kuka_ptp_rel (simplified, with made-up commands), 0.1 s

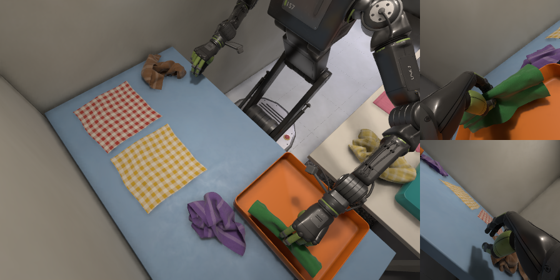R joints -26 29 -12 128 -22 -29 38, 396 -208 59, 58 0 -81, 80 18 57, 21, tips 15 29 125, 24 65 125, 6 64 125, -10 40 66, -21 39 59. L joints 39 61 -46 70 65 -20 6, 618 485 102, 39 0 -92, -92 0 -39, 5, tips 15 -39 123, 23 -59 125, 6 -59 124, -10 -43 56, -22 -42 51. Torso joints 440. Base. Camera 869 363 830, -34 -32 -88, -76 65 5

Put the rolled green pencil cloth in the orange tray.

R: GRIP(20.2)
L: PTP_REL {A1 -0.17, A2 -0.73, A3 -0.39, A4 -1.15, A5 0.70, A6 0.92, A7 -1.08}
L: GRIP(0.0)
